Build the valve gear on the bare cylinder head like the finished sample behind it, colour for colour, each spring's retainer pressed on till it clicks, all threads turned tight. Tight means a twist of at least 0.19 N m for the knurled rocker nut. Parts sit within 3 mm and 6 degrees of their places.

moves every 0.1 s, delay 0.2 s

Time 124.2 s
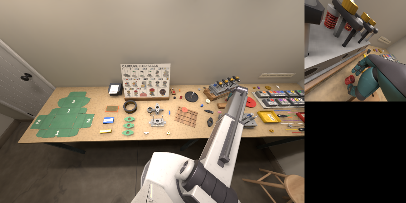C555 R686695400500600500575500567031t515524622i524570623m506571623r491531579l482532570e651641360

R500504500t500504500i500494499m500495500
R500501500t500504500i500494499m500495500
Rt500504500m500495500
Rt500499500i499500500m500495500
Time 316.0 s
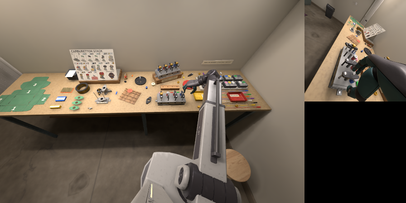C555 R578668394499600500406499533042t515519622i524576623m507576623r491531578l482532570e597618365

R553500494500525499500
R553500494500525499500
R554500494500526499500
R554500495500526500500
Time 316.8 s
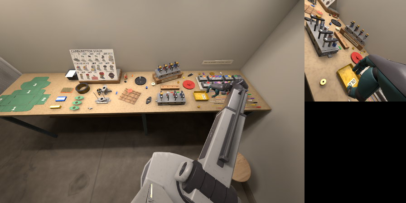C555 R625667388498600500456499590042t515519622i524576623m507576623r491531578l482532570e626618345

R554501495500525499500
R553501495500526499500
R553501495499526499500
R553500495499525499500
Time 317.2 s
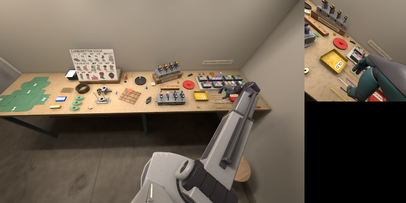C555 R651668385499600501498499600042t515519622i524576623m507576623r491531578l482532570e638618339

R554502495500525499500
R553504495500526498500
R552509495499526498500
R551515495499525499500
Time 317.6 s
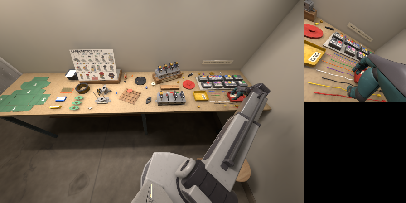C555 R675668382499600501536500593042t515519622i524576623m507576623r491531578l482532570e649618337

R546524496500525499500
R540533497500526499500
R528540498499525499500
R518545499499523499500
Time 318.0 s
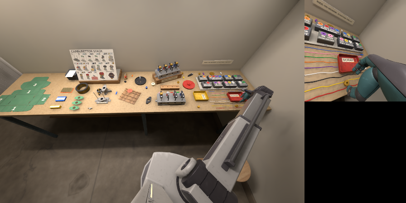C555 R696676379499600501569500573042t515519622i524576623m507576623r491531578l482532570e660624339

R508539501499516499500
R502529501499508499500
R499516501
hold
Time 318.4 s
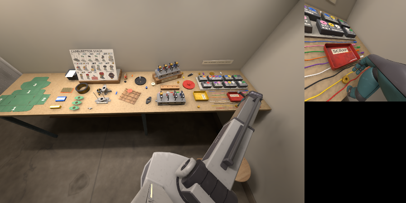C555 R703693378500600500587500550042t515519622i524576623m507576623r491531578l482532570e662639344

hold
R500500501
hold
hold
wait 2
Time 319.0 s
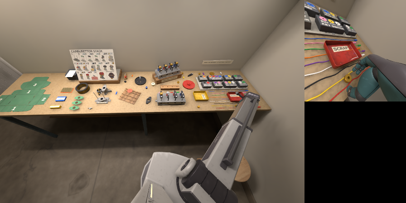C555 R703696379500600500587500549042t515519622i524576623m507576623r491531578l482532570e662642345

hold
R499500501
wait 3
R499503503t500504500i500497500m500496500
R499506506t500506500i500496500m500494500
R499509506i500496500m500494500
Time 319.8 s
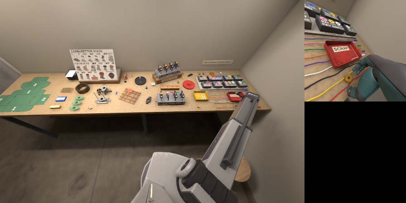C555 R702696379500600500587500549042t515519622i524576623m507576623r491531578l482532570e662642345

R500511504t500504500i500496500m500494500
R500510502500501500500t500504500i500497500m500494500
R500507500t500504500i500496500m500494500
R500504500500500500500t500504500i500497500m500494499
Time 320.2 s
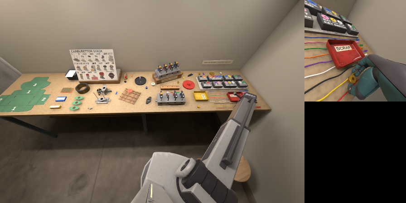C555 R702699381500600500587500549031t515525622i524572623m507569623r491531578l482532570e661646347

R500501500500499500500t500504500i500497500m500494499
Rt500499500i500496500m500499500
R500500500500500500500t500499500
Ri500496500
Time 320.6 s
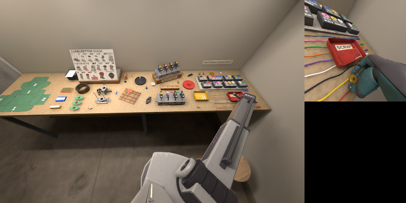C555 R702701381500600500587500549022t515528622i524567623m507563623r491531578l482532570e661647347

Ri500496500
Ri500496500
Ri500496499
Rt500503499i500499500m500498499
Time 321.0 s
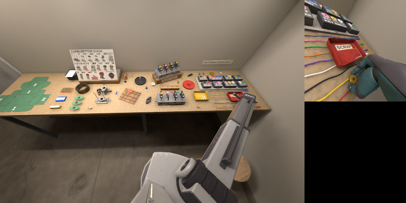C555 R702701381500600500587500549021t515527622i524562623m507564623r491531578l482532570e661647347

Rt501509498i499498500m499495499r500500498l501500499
Rt501511497i499497499m499495498r501499496l502499496
Rt501511497i499495499m500494498
Rt501511497r500499496l502499496
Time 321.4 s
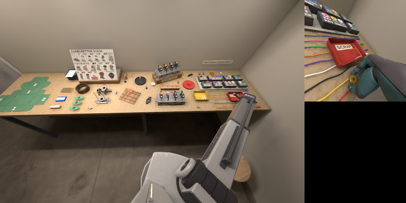C555 R702701381500600500587500549019t515528622i524562623m506562623r491531578l482532569e661647347

Ri499494499r500499496l501499496
Rt501511497r500499496l501499496
Rr500499496l501500496
Rt501512496m499494497r500499496l501500497
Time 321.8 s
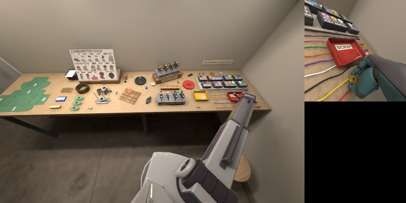C555 R702701381500600500587500549018t515529622i523561623m507562623r492530573l483530564e661647347

R500499501t501513496r500499496l501500497
R500493501r500499496l500500498
R500485500500499500500t501513496m500494498r500499496l500500498
R499475500500493500500r500500496l500501499
R496467501500485500500t501514496i499494499l500501499
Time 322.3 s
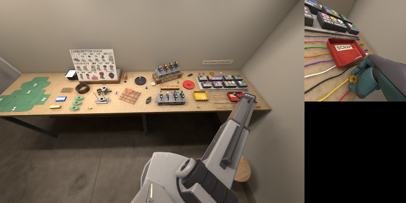C555 R702700381500600500587500549017t515529622i523561623m506562622r492528568l484530559e661646347

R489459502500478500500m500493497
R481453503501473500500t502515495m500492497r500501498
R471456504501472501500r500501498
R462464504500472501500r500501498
